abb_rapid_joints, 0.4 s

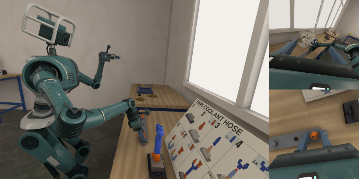R joints 46 55 -58 101 -136 75 61, 524 -326 28, 41 -13 -90, -31 -95 0, 40. L joints 48 30 3 121 -81 78 -6, 409 130 461, 30 -95 -7, -95 -30 4, 110. Torso joints 383. Base. Camera 285 -912 455, 28 93 -24, 96 -28 3
T_ROB_R: MoveAbsJ [46.0,55.1,-58.1,100.9,-136.2,75.1,60.7], vmax, fine, tool0;
T_ROB_R: g_MoveTo 40.5;
T_ROB_L: MoveAbsJ [47.9,29.7,3.3,121.2,-80.8,78.2,-6.1], vmax, fine, tool0;
T_ROB_L: g_MoveTo 110.0;
Set_torso [382.5];
Set_base [0.0,0.0,0.0];

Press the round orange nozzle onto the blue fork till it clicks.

T_ROB_R: MoveAbsJ [46.1,55.1,-57.9,100.9,-135.8,75.4,60.9], vmax, fine, tool0;
T_ROB_R: g_MoveTo 0.4;
